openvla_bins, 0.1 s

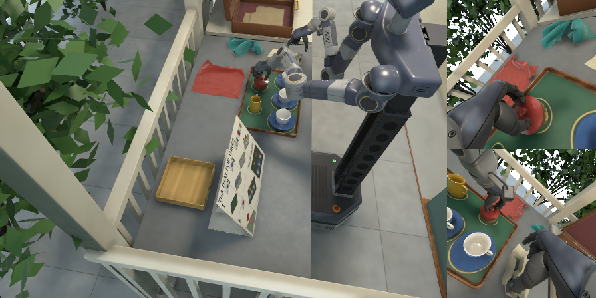R 407 -560 1729, 0 58 82, -98 -14 10, 62, tips 15 -6 124, 15 99 125, 6 44 74, -10 40 66, -21 39 60. L 211 -400 1730, 0 57 82, 87 40 -28, 33, tips 15 -23 125, 24 -71 125, 6 -71 125, -10 -41 62, -22 -40 57. Base. Camera 1270, 0 -57 -82

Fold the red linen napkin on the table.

128 128 128 128 128 128 164 128 128 128 128 128 128 128 128 128 128 128 128 128 128 128 128 128 128 128 128 128 88 128 128 128 128 128 128 128 128 128 128 128 128 128 128 128 128 128 128
